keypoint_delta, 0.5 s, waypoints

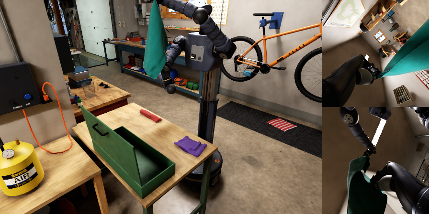R -21 310 1263, -59 -73 -35, 22 -56 80, 0, tips 16 41 126, 23 51 126, 6 48 126, -13 47 122, -28 49 110. L -43 -43 1257, 32 -6 -95, 95 0 32, 0, tips 15 -48 123, 24 -55 127, 3 -45 124, -12 -47 122, -28 -49 109. Base. Camera 926, -1 46 89, 100 2 0

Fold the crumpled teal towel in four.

R481485545495533465487529463t503536483i495480491m499490495r500501500l500500500 L518500485503550504503548503t504474485i495524489m502506497r500499500l500500500 B500500500
